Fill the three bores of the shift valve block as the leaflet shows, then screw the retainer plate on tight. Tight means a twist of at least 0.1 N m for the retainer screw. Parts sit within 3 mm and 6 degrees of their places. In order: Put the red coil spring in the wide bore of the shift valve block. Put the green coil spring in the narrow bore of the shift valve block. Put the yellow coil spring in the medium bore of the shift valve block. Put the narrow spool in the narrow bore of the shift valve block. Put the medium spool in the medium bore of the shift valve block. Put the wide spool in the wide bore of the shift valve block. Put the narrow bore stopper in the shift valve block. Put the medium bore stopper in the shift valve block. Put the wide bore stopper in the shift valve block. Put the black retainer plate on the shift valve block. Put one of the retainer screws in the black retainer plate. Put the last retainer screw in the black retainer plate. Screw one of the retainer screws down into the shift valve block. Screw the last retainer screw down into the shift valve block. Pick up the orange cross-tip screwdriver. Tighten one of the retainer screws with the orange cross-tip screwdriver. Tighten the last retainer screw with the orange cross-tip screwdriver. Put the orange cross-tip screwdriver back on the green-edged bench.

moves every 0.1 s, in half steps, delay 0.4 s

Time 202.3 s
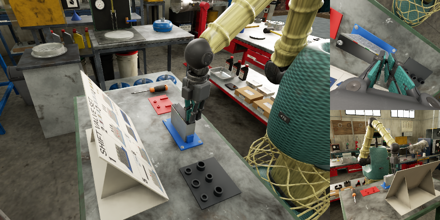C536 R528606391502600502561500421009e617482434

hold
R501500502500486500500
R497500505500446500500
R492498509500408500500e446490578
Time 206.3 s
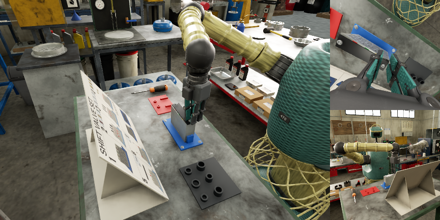C536 R528606390502600501561500420021e535544509

R501500498500508500500
R502500493500544500500
R505500488500584500500e514470490
R504500486500604500500e516466489
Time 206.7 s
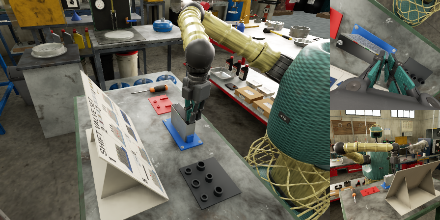C536 R528606391502600501561500420009e535544510

R502500485500608500500e519460486
R498500486500610500500e523456485
R496500487500612500500e525454484
R494500487501612502500e526452482
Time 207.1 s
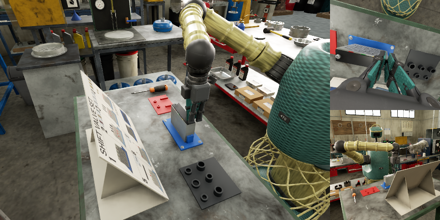C536 R528606389502600500513500401009e538538508

R490500488501612502500e528450481
R489500491501612502500e532450480
R488500493500612500500e536448479
R487500498500612500500e537446477
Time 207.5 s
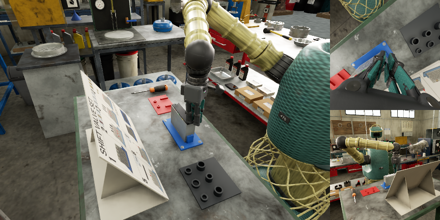C536 R528606386502600498435500424009e543529504

R487500500501616502500e540444474
R487500504502616501500e545442470
R489500505502618501500e551440466
R490500509502618501500e554440463
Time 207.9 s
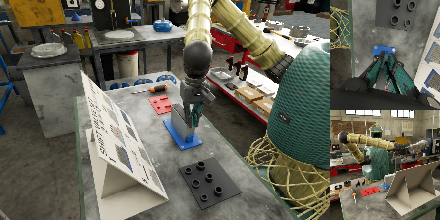C536 R525606385501600497400501497009e550518500

R493500510502618501500e558440458
R495500512502618501500e563440452
R500500513502618501500e568440447
R502500514502616501500e570444442
